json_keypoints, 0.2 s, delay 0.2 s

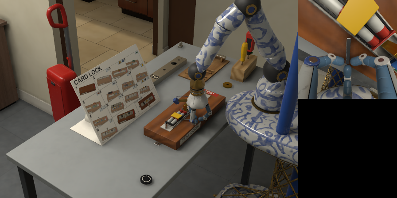R 285 225 45, -6 -4 -100, 16 -99 3, 13, tips 0 -16 132, 13 9 132, -10 6 131. Base. Camera -428 1508 1151, 50 -66 -56, -79 -61 0
{"arm": {"points": [292.8, 229.9, 164.7, 282.9, 240.9, 44.4, 288.1, 208.2, 45.6], "thumb": [0.0, -16.3, 131.9], "index": [13.4, 8.5, 132.1], "middle": [-9.8, 6.1, 131.4]}, "base": [0.0, 0.0, 0.000]}

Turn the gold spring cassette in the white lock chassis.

{"arm": {"points": [292.8, 230.0, 167.4, 282.4, 243.9, 47.1, 288.5, 205.5, 48.5], "thumb": [0.0, -16.7, 131.9], "index": [15.6, 9.2, 132.2], "middle": [-14.4, 8.3, 132.4]}, "base": [0.0, -0.1, 0.000]}
